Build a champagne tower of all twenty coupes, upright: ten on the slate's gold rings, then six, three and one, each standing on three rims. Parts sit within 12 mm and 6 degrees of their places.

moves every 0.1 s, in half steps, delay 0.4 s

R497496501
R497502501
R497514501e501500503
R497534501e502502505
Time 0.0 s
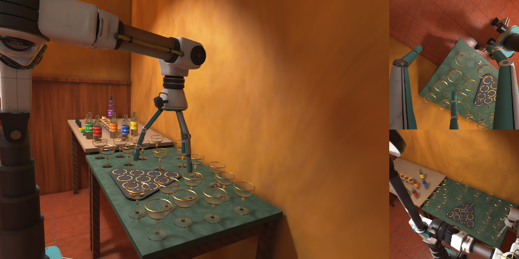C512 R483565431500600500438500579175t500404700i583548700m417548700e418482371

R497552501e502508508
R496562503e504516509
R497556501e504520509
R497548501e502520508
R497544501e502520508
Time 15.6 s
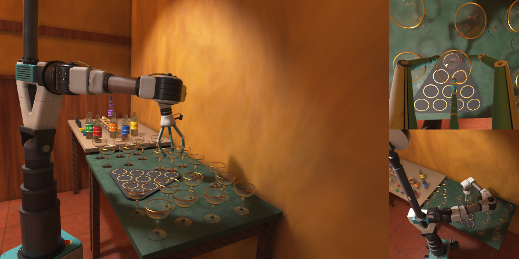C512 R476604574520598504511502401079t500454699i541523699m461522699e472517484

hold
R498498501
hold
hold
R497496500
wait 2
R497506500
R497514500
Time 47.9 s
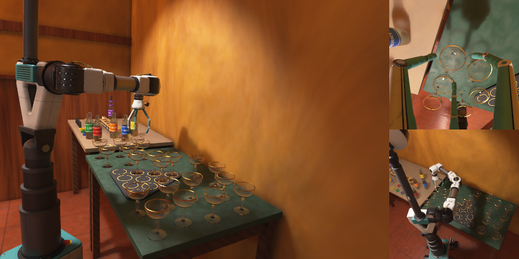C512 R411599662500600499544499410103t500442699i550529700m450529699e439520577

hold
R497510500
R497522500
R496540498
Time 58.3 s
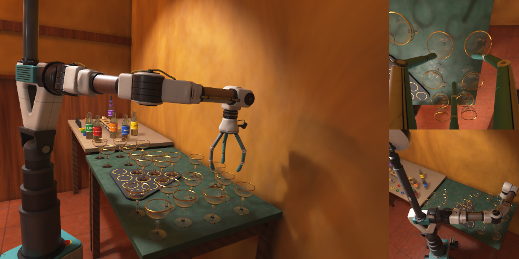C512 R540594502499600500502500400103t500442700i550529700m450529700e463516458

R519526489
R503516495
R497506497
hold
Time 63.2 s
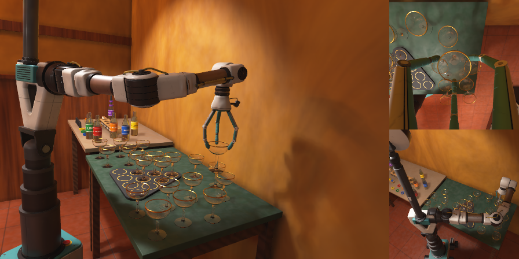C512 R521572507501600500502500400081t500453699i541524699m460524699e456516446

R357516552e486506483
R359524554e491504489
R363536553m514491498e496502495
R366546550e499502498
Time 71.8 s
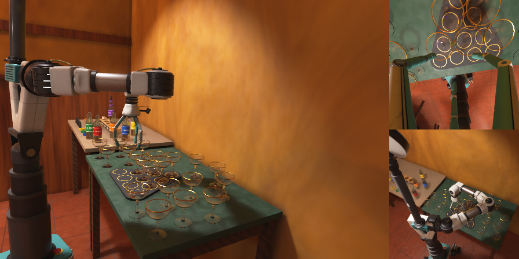C512 R422593564500600499484499401104t500441699i550529700m450529699e465513488

R439500638
R437500637
R436500638503498500500
R436500638
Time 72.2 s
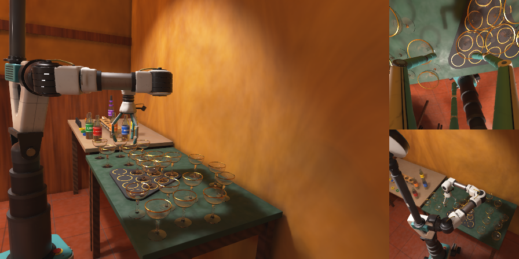C512 R412593586500600499484499401104t500441699i550529700m450529699e460513513

R436500638
R437502637
R438504635
R442506627
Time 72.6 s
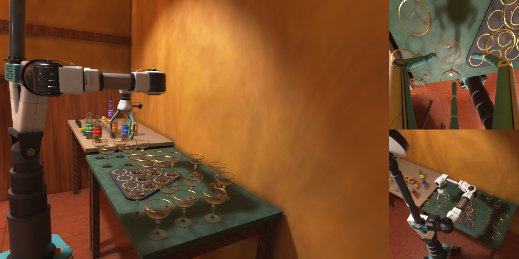C512 R403593609500600499484499401104t500441699i550529700m450529699e450514534

R446510616
R456520593
R465532572
R478536544
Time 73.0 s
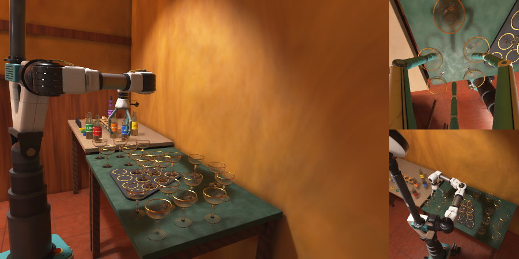C512 R394594630500600499485499401104t500441699i550529700m450529699e435516552

R488532521
R494520508
R499510502500500500500
hold
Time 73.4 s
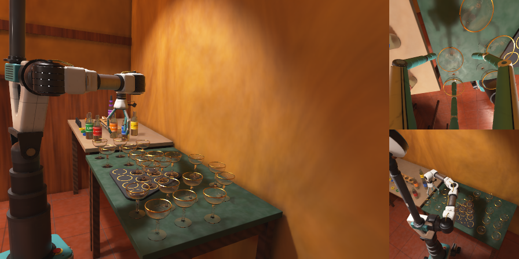C512 R388598643500600500485500401104t500441699i550529700m450529699e424519562

hold
R497498500
hold
R497500500
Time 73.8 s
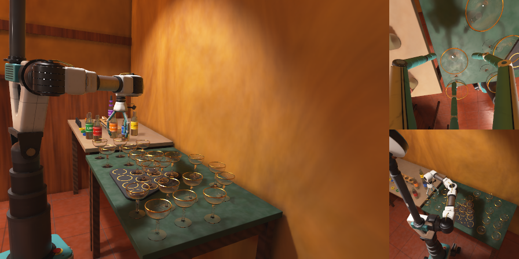C512 R388601644500600500485500401104t500441699i550529700m450529699e422520563

R496508499
R497522498
R497538498
R498550499
R498546499
R498534499t500504500i498499500m502498500
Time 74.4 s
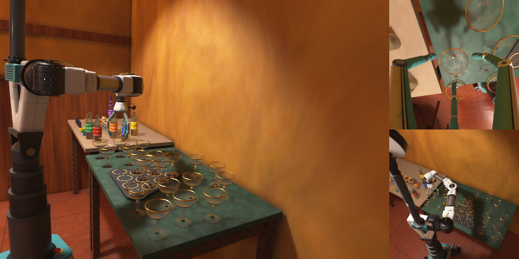C512 R388602644500600500485500401104t500441699i550529700m450529699e422521563

R497518498t500509500i493496500m507496500
R497510498t500513500i490494500m510494500
Rt500511500i490494500m510494500
Rt500505500i496497500m504498500
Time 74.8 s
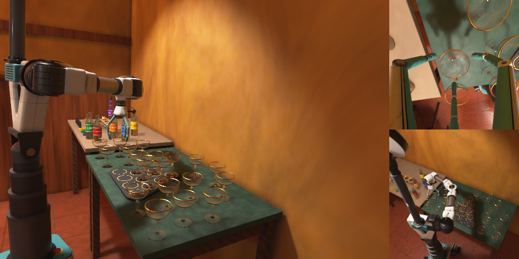C512 R388609644500600500485500401104t500442699i550529700m450529699e422525563

Rt500501500i499500500
Rt500505499i494496499m507496499
Rt500510499i487492498m513492498
Rt500514498i483490497m517490497
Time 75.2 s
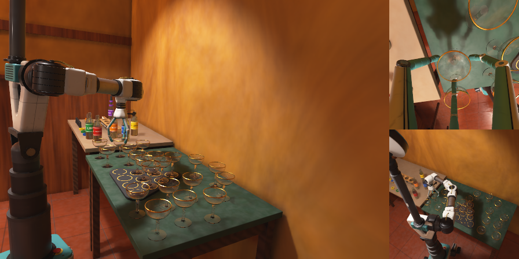C512 R388611644500600500485500401081t500454699i541524700m459524699e422526563

R497498500
Rm516490498
R497492500t500512499
R497480500i484490498
R499458494
R502430484
R505402468
R511382455500498500500
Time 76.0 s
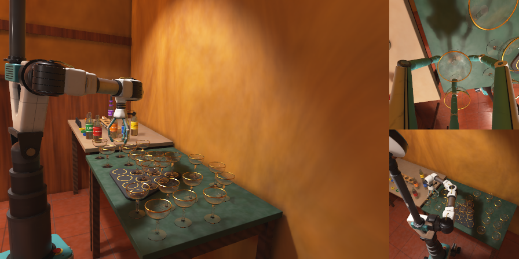C512 R388611644500600500485500401079t500455699i540524699m460523699e422525563

R513376442500498500500
R516382436500496500500e553434456
R517396424e556442450
R520410414500496500500e561446436
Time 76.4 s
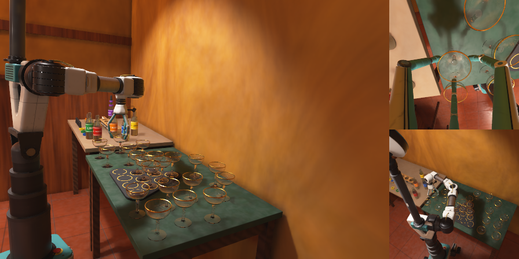C512 R388600642500600500485500401079t500455699i540523699m460523699e426518560

R523426401e565458429
R527440389498496499500
R529454380497496500500
R533466373497496500500
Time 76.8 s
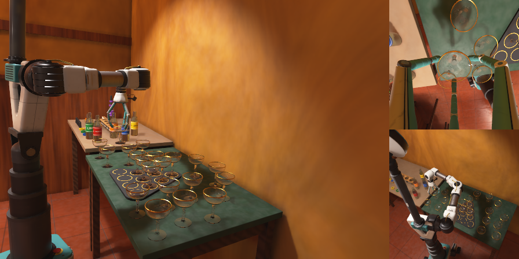C512 R391583631500600501486501401079t500455699i540523699m460523699e436508552

R532478370497496500500
R531492368497496500500
R529510377497496500500
R526526388
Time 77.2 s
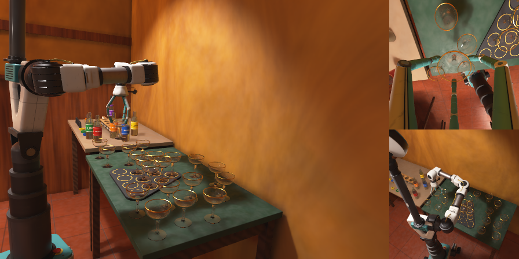C512 R396574614500600501488501401079t500455699i540523699m460523699e447503538

R523544401498496499500
R519564413498496499500
R517584424
R515602430
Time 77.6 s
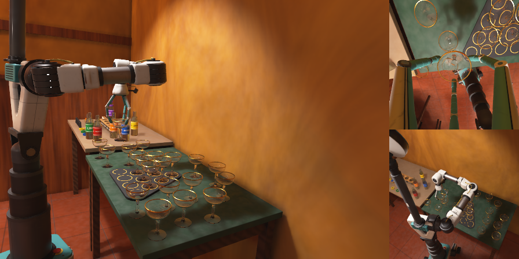C512 R401573594500600501490501400078t500455699i540523699m460523699e456505521

R512606443499498502500e519552441
R507600457
R504582473500498500500
R501560486
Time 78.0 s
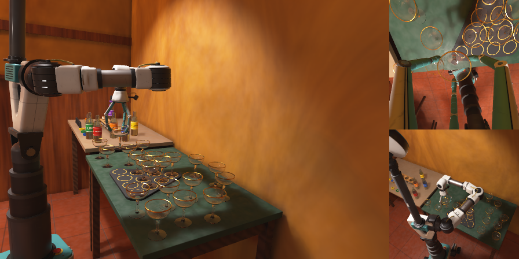C512 R405584580500600500492500400078t500455699i540523699m460523699e461511510

R498536493
R497518498
hold
hold
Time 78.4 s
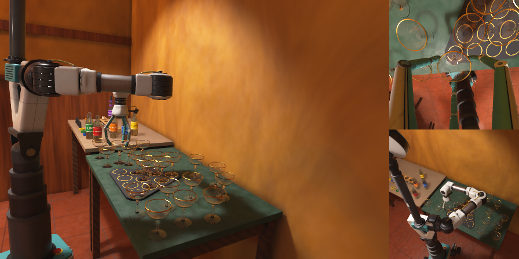C512 R407599573500600500493500400078t500455699i540523699m460523699e463518505

hold
hold
R498506503
R496514505
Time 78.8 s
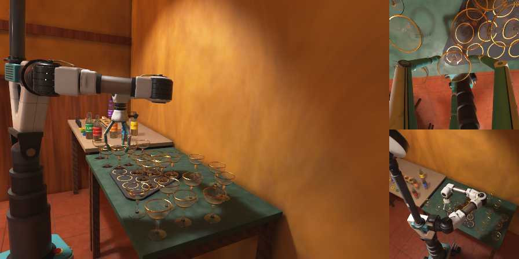C512 R407603572500600500493500400078t500455699i540523699m460523699e463519505

R496522505
R496524502
R497522500
R498518499
hold
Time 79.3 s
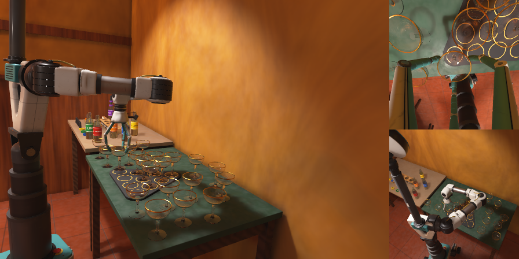C512 R407605573500600500493500400078t500455699i540523699m460523699e462520505

hold
hold
Rt500509499i488492499m512493499
R497498500t500503500i496497500m504498500
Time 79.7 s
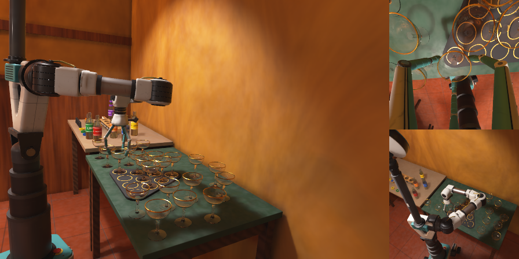C512 R407608573500600500493500400078t500455699i540523699m460523699e462522506

Rt500499500i501500500m499500500
Rt500499500i501501500m499501500
R497496500t500498500i501501500m498501500
R497494500t500498500i502501500m498501500
R497484500t500494500i505503500m496503500
R497472500i504502500m496502500
R491450508
R482436519t500498500i501501500m498501500
R462430541t500494500i505503500m495503500
